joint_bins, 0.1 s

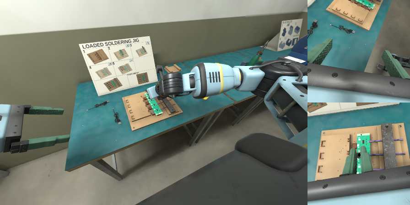R joints 121 48 -96 116 -138 63 72, 608 -182 86, 70 12 -70, 17 -99 0, 10. L joints 75 46 -21 122 -87 83 -19, 479 165 179, 21 -74 -64, -96 -27 0, 110. Torso joints 327. Base. Head -23 46. Camera 214 -31 449, 64 -27 -72, -38 -92 0

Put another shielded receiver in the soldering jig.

126 118 123 125 121 137 145 0 128 128 128 128 128 128 128 255 129 128 128 128 128 128
